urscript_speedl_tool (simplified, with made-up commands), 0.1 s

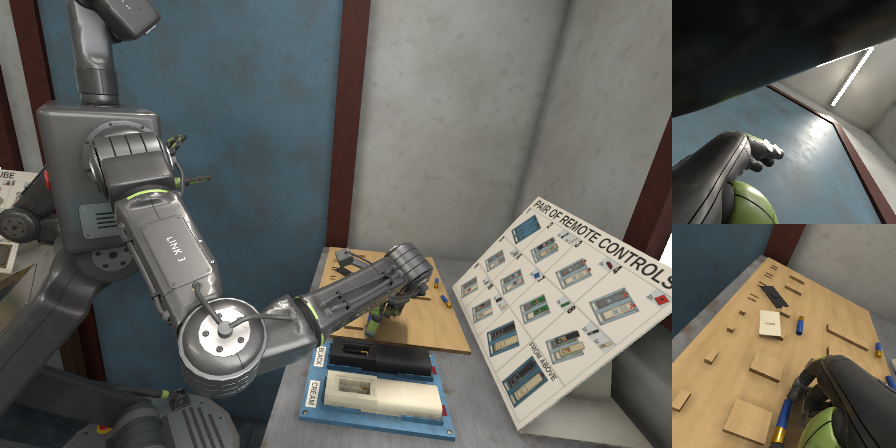R 103 428 605, -18 98 4, 21 0 98, 25, tips 16 19 107, 16 74 108, 6 44 68, -9 40 61, -21 39 55. L -366 172 927, 82 -49 29, 50 86 6, 96, tips 15 12 123, 21 -106 124, 4 -106 125, -13 -107 122, -28 -104 102. Base. Camera 435, 3 33 94, 100 -8 0

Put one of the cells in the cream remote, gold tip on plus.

right: speedl(in_tool([0.004, 0.001, -0.020, 0.00, 0.00, 0.00]), a=5)
right: rq_move(226)
right: set_thumb([0.000, 0.000, 0.000])
right: set_index([0.000, 0.000, 0.000])
right: set_middle([0.000, 0.000, -0.010])
right: set_ring([0.000, 0.000, 0.000])
right: set_little([-0.002, 0.011, -0.006])
left: speedl(in_tool([0.000, 0.000, 0.000, 0.00, 0.00, 0.00]), a=5)
left: rq_move(0)
left: set_thumb([0.000, 0.000, 0.000])
left: set_index([0.000, 0.000, 0.000])
left: set_middle([0.000, 0.000, 0.000])
left: set_ring([0.000, 0.000, 0.000])
left: set_little([0.000, 0.000, 0.000])
set_base([0.000, 0.000, 0.00])
